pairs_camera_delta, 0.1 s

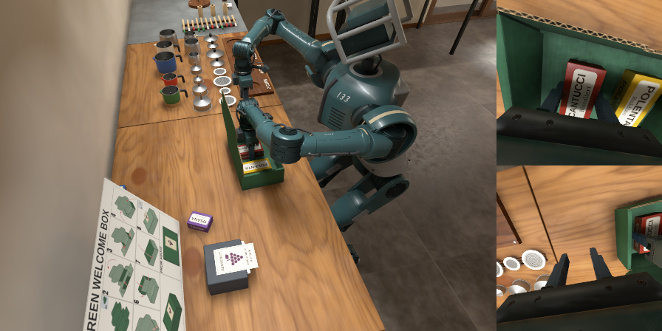R -16 -275 1318, 2 68 73, 24 71 -66, 40. L 5 -58 1268, 2 68 73, 24 70 -67, 54. Base. Camera 1685, -2 -68 -73

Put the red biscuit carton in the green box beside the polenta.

L: position x=+0 y=+0 z=+0 grip=+20
